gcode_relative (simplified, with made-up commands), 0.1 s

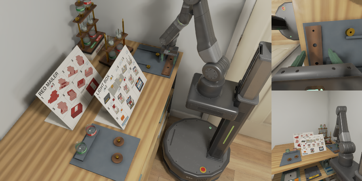R 363 -177 66, 0 1 -100, 100 1 0, 75. Base. Camera 162 1042 1165, 22 -61 -76, -94 -34 0

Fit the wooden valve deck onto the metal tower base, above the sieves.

G91 G1 X-1.8 Y-0.6 Z-3.2
